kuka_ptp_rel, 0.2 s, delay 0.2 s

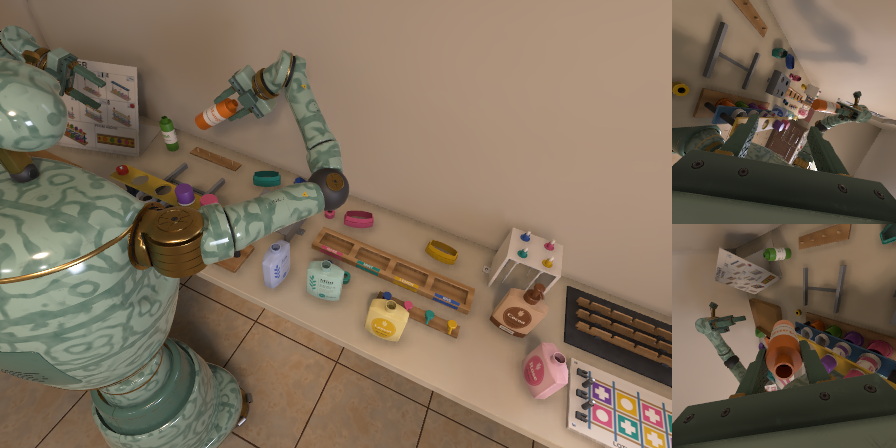R joints 90 51 -55 94 -85 97 20, 490 -163 366, 1 80 -60, -3 -60 -80, 43. L joints 110 59 -97 84 -52 86 -3, 511 218 327, -2 -87 -49, 8 -49 87, 68. Torso joints 341. Base. Camera -314 -554 902, 67 7 -74, 18 -98 8

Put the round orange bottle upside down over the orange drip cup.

R: PTP_REL {A1 -3.90, A2 -6.00, A3 2.61, A4 -1.12, A5 2.47, A6 -7.76, A7 -1.15}
R: GRIP(38.8)
L: PTP_REL {A1 -7.91, A2 -2.91, A3 5.57, A4 2.93, A5 12.65, A6 -9.72, A7 -0.78}
